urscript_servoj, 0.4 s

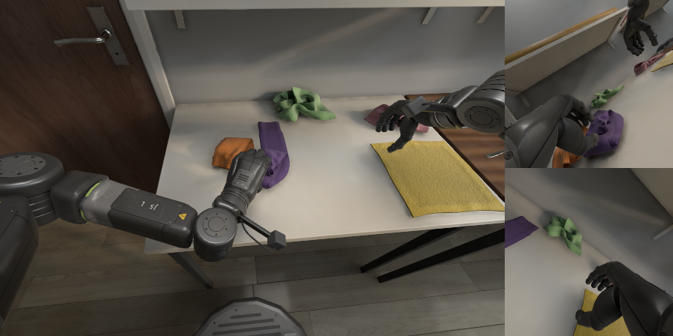R joints 83 81 -65 115 -115 66 -138, 511 -387 112, 8 0 -100, 99 -7 8, 52, tips 15 13 124, 21 80 125, 4 80 125, -13 81 122, -28 83 109. L joints 87 22 -107 126 -14 -80 98, 470 -67 56, 61 -30 -74, -66 33 -68, 21, tips 15 -29 124, 21 -65 125, 4 -64 125, -13 -65 122, -27 -67 110. Torso joints 174. Base. Head -5 42. Camera 163 -9 467, 61 -6 -79, -9 -100 1
servoj([1.4501, 1.4106, -1.1264, 2.0155, -2.0130, 1.1556, -2.4131]) # right
rq_move(117) # right
set_thumb([0.015, 0.013, 0.124]) # right
set_index([0.021, 0.080, 0.125]) # right
set_middle([0.004, 0.080, 0.125]) # right
set_ring([-0.013, 0.081, 0.122]) # right
set_little([-0.028, 0.083, 0.109]) # right
servoj([1.5190, 0.3838, -1.8644, 2.2028, -0.2446, -1.4005, 1.7093]) # left
rq_move(199) # left
set_thumb([0.015, -0.029, 0.124]) # left
set_index([0.021, -0.065, 0.125]) # left
set_middle([0.004, -0.064, 0.125]) # left
set_ring([-0.013, -0.065, 0.122]) # left
set_little([-0.027, -0.067, 0.110]) # left
set_torso([0.174])
set_base([0.000, 0.000, 0.0000])
set_head([-0.0874, 0.7316])

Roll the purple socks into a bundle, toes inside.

set_index([0.021, 0.081, 0.125]) # right
set_middle([0.004, 0.081, 0.125]) # right
set_ring([-0.012, 0.080, 0.122]) # right
servoj([1.6058, 0.3098, -1.7237, 2.1487, 0.0708, -1.4701, 1.6367]) # left
rq_move(200) # left
set_ring([-0.013, -0.066, 0.122]) # left
set_base([0.000, 0.000, 0.0001])
